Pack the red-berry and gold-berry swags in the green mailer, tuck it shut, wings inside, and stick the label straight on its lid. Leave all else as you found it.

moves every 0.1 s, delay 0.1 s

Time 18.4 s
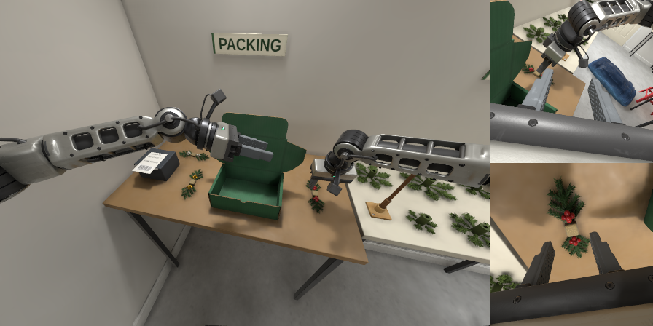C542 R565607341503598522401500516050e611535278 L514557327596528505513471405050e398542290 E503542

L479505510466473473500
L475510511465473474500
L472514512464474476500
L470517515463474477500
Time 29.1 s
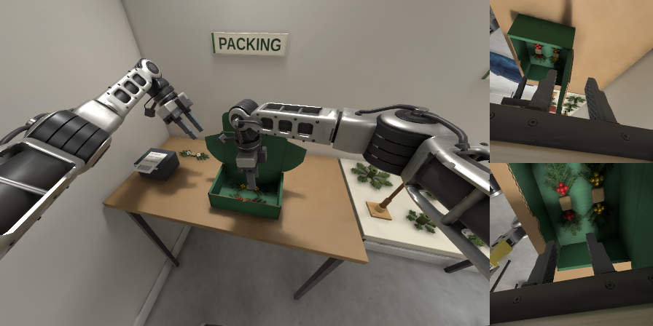C542 R509591336512599493521504598040e561532302 L460572371555582488522500598040e428536306 E503542

R536446497503500509500
R538449501502500508500
R541453506502500508500
R543468519503500508500 L500500500
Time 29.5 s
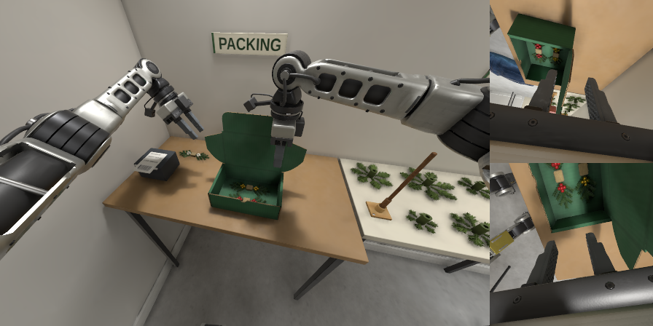C541 R525568335499600498521502598040e583522298 L460572371555582488522500598040e428536306 E503542

R545486532503501508500
R536505537502501508500
R525518535502500506500
R513516524502500504500
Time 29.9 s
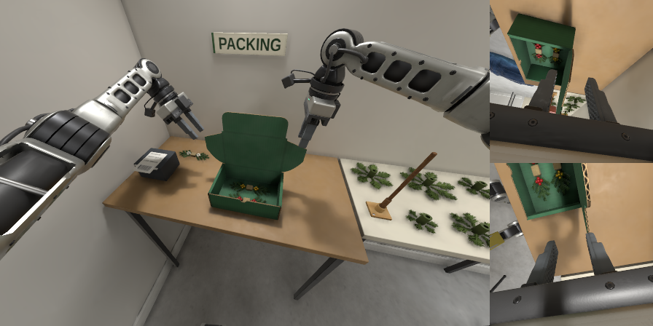C542 R542564348487599501521501598040e593522292 L460572371555583488522500598040e428536306 E503542

R504508510
hold
R499500499
hold
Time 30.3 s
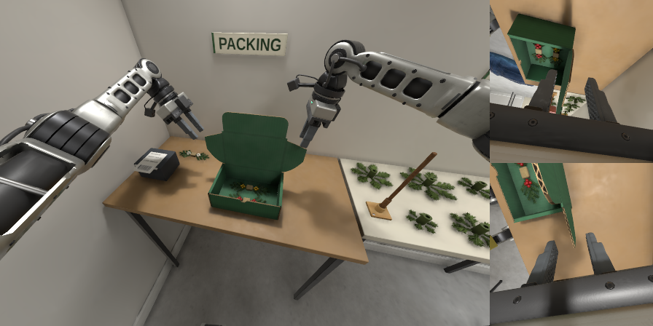C541 R544567353484599503521501598040e593524293 L460572371555583488522500598040e428536306 E503542

R499506500 L504506499
R498514500 L509513497
R497520500 L513519496
R497522500 L515522496
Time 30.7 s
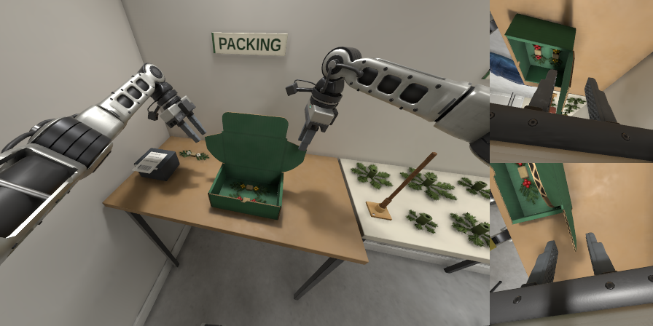C542 R544571352485599503521501598040e593526293 L463576370555583488522500598040e427538306 E503542

R497520500 L514521496
R497517500 L512517497
R498510500 L507509499
L503503500
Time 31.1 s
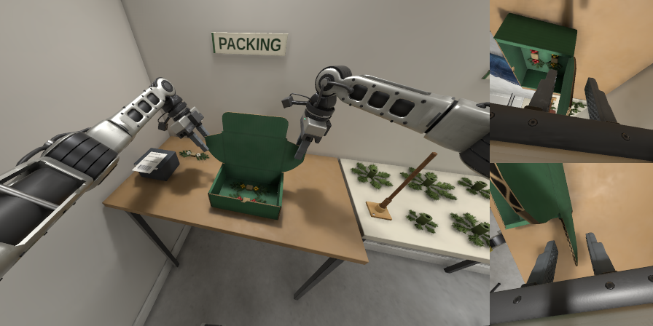C542 R542579353485599503521501598040e593529293 L469584369555583488522500598040e427545304 E503542

R500500500 L500500500
hold
R500500500500500500460 L499500500500500500460
hold
hold
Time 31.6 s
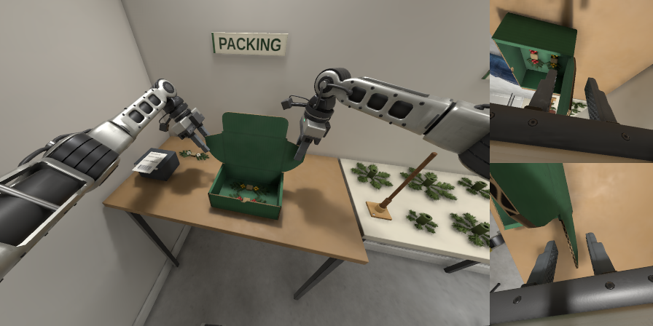C542 R542579352485599503521500598039e593530293 L469584369555583488522500598038e428545304 E503542

hold
R500499500500501500500 L500500500500499500500
R499499498500507500500 L500500498500493500500
R498499495500516500500 L499500494500485500500e470517486
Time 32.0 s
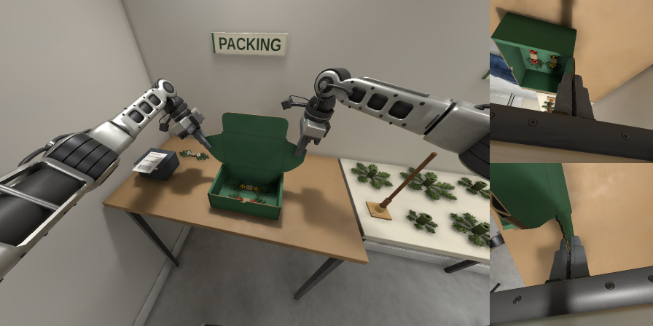C542 R542579352485599503522500598002e593530293 L469584369555583488521500598002e427546304 E503542

R496499492500524500500 L499500490500477500500
R495500491499529500500 L500500487500472500500
R494500490500532500500 L502501485500469500500
R493500490501534500500 L504501484501466500500
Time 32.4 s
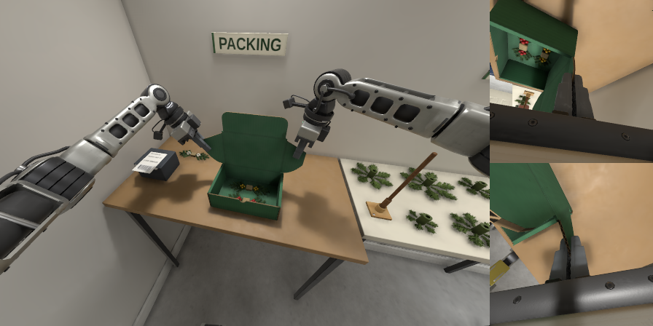C542 R541579350487599508552500586002e596530291 L468584365556582506490500599002e413554296 E503542

R491500490502535500500 L506501484502465499500
R490500491502535500500e499495501 L508501484502466499500
R489501492503535501500e496495503 L510502485502466499500
R488502493504535501500 L511503486503466498500
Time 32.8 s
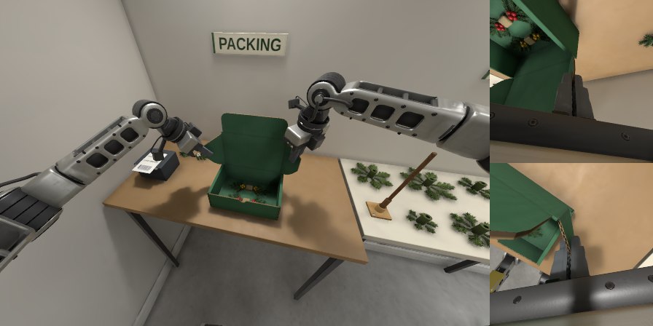C541 R537579345493598516587498550002e597529291 L471584358547581535442498581002e402561285 E503542

R487502494505535502500 L512504488504466497500
R487502495506534502500 L513504489505467496500
R488504495508530502500 L512506490507471495500
R489505494511525502500 L510507491509475494500
